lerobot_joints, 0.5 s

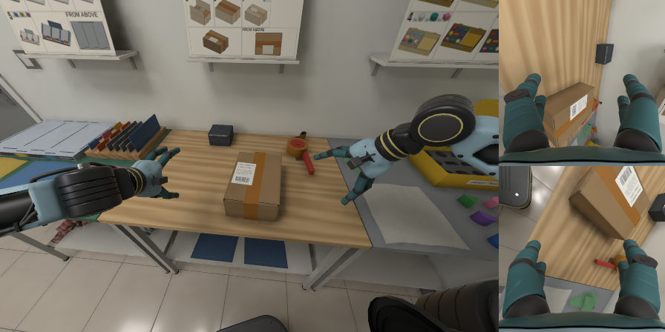R joints 92 104 -72 135 104 -78 18, 376 -322 237, 37 24 -90, 88 20 42, 112, tips 18 -66 131, 19 66 131, -19 66 131, -19 -66 131. L joints 113 58 -112 132 48 -54 -108, 517 118 219, 74 -27 -61, 58 -21 79, 112, tips 19 66 131, 19 -66 131, -19 -66 131, -19 66 131. Torso joints 677. Base. Head -14 43. Camera 133 -21 563, 71 -18 -68, -25 -97 0
{"right_j1.pos": 92.1, "right_j2.pos": 103.9, "right_j3.pos": -72.1, "right_j4.pos": 134.7, "right_j5.pos": 104.0, "right_j6.pos": -77.9, "right_j7.pos": 17.8, "right_grip.pos": 100, "right_thumb_x.pos": 18.5, "right_thumb_y.pos": -66.2, "right_thumb_z.pos": 131.3, "right_index_x.pos": 18.6, "right_index_y.pos": 66.4, "right_index_z.pos": 131.2, "right_middle_x.pos": -18.6, "right_middle_y.pos": 66.0, "right_middle_z.pos": 131.1, "right_ring_x.pos": -18.6, "right_ring_y.pos": -66.0, "right_ring_z.pos": 131.0, "left_j1.pos": 112.9, "left_j2.pos": 57.9, "left_j3.pos": -111.7, "left_j4.pos": 132.1, "left_j5.pos": 47.9, "left_j6.pos": -53.6, "left_j7.pos": -107.8, "left_grip.pos": 100, "left_thumb_x.pos": 18.6, "left_thumb_y.pos": 66.0, "left_thumb_z.pos": 130.9, "left_index_x.pos": 18.6, "left_index_y.pos": -65.7, "left_index_z.pos": 130.8, "left_middle_x.pos": -18.6, "left_middle_y.pos": -65.7, "left_middle_z.pos": 131.0, "left_ring_x.pos": -18.6, "left_ring_y.pos": 65.8, "left_ring_z.pos": 131.2, "t1.pos": 677.4, "forward.pos": 0.0, "left.pos": 0.0, "turn_left.pos": 0.0, "pan.pos": -14.3, "tilt.pos": 42.9}

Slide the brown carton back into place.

{"right_j1.pos": 92.2, "right_j2.pos": 109.3, "right_j3.pos": -73.0, "right_j4.pos": 132.0, "right_j5.pos": 108.1, "right_j6.pos": -78.0, "right_j7.pos": 6.3, "right_grip.pos": 100, "right_thumb_x.pos": 18.5, "right_thumb_y.pos": -66.2, "right_thumb_z.pos": 131.4, "right_index_x.pos": 18.6, "right_index_y.pos": 66.5, "right_index_z.pos": 131.1, "right_middle_x.pos": -18.6, "right_middle_y.pos": 66.5, "right_middle_z.pos": 130.8, "right_ring_x.pos": -18.6, "right_ring_y.pos": -66.0, "right_ring_z.pos": 131.1, "left_j1.pos": 112.9, "left_j2.pos": 57.9, "left_j3.pos": -111.7, "left_j4.pos": 132.0, "left_j5.pos": 47.9, "left_j6.pos": -53.7, "left_j7.pos": -107.8, "left_grip.pos": 100, "left_thumb_x.pos": 18.6, "left_thumb_y.pos": 66.3, "left_thumb_z.pos": 130.8, "left_index_x.pos": 18.6, "left_index_y.pos": -66.1, "left_index_z.pos": 130.7, "left_middle_x.pos": -18.6, "left_middle_y.pos": -66.1, "left_middle_z.pos": 130.9, "left_ring_x.pos": -18.6, "left_ring_y.pos": 66.2, "left_ring_z.pos": 131.1, "t1.pos": 677.4, "forward.pos": 0.1, "left.pos": 0.0, "turn_left.pos": 0.0, "pan.pos": -14.3, "tilt.pos": 42.9}
